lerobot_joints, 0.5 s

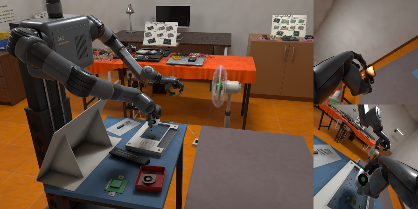R joints 69 16 -99 85 95 -15 -31, 411 207 870, -3 22 -98, -13 97 22, 49, tips 17 14 124, 27 80 125, 6 80 124, -14 43 56. L joints -37 65 -11 103 -51 -32 124, 423 503 921, 42 21 -88, -80 -37 -47, 14, tips 17 -25 108, 26 -67 110, 6 -45 63, -14 -43 57. Torso joints 782. Base. Camera 1025 -910 1558, -42 80 -42, 89 46 -2
{"right_j1.pos": 68.7, "right_j2.pos": 16.4, "right_j3.pos": -98.5, "right_j4.pos": 84.7, "right_j5.pos": 95.4, "right_j6.pos": -15.5, "right_j7.pos": -30.6, "right_grip.pos": 52, "right_thumb_x.pos": 17.4, "right_thumb_y.pos": 14.0, "right_thumb_z.pos": 123.7, "right_index_x.pos": 26.6, "right_index_y.pos": 79.9, "right_index_z.pos": 124.7, "right_middle_x.pos": 5.6, "right_middle_y.pos": 79.9, "right_middle_z.pos": 124.3, "right_ring_x.pos": -13.6, "right_ring_y.pos": 43.1, "right_ring_z.pos": 56.3, "left_j1.pos": -37.4, "left_j2.pos": 65.2, "left_j3.pos": -10.9, "left_j4.pos": 103.3, "left_j5.pos": -51.3, "left_j6.pos": -31.8, "left_j7.pos": 124.2, "left_grip.pos": 15, "left_thumb_x.pos": 17.0, "left_thumb_y.pos": -25.5, "left_thumb_z.pos": 108.2, "left_index_x.pos": 25.7, "left_index_y.pos": -66.9, "left_index_z.pos": 110.3, "left_middle_x.pos": 5.6, "left_middle_y.pos": -45.0, "left_middle_z.pos": 63.0, "left_ring_x.pos": -13.5, "left_ring_y.pos": -42.8, "left_ring_z.pos": 56.7, "t1.pos": 782.0, "forward.pos": 0.0, "left.pos": 0.0, "turn_left.pos": 0.0}

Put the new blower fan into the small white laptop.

{"right_j1.pos": 71.0, "right_j2.pos": -4.0, "right_j3.pos": -102.6, "right_j4.pos": 63.5, "right_j5.pos": 88.2, "right_j6.pos": -23.6, "right_j7.pos": -16.7, "right_grip.pos": 36, "right_thumb_x.pos": 21.7, "right_thumb_y.pos": 52.1, "right_thumb_z.pos": 112.6, "right_index_x.pos": 24.6, "right_index_y.pos": 59.7, "right_index_z.pos": 120.7, "right_middle_x.pos": 5.6, "right_middle_y.pos": 60.2, "right_middle_z.pos": 118.6, "right_ring_x.pos": -13.5, "right_ring_y.pos": 43.2, "right_ring_z.pos": 56.2, "left_j1.pos": -37.6, "left_j2.pos": 65.5, "left_j3.pos": -10.8, "left_j4.pos": 103.8, "left_j5.pos": -50.7, "left_j6.pos": -32.0, "left_j7.pos": 123.9, "left_grip.pos": 0, "left_thumb_x.pos": 20.1, "left_thumb_y.pos": -46.5, "left_thumb_z.pos": 98.2, "left_index_x.pos": 23.7, "left_index_y.pos": -45.0, "left_index_z.pos": 96.4, "left_middle_x.pos": 5.6, "left_middle_y.pos": -45.1, "left_middle_z.pos": 62.9, "left_ring_x.pos": -13.4, "left_ring_y.pos": -42.8, "left_ring_z.pos": 57.5, "t1.pos": 780.1, "forward.pos": -0.1, "left.pos": 0.0, "turn_left.pos": 0.0}
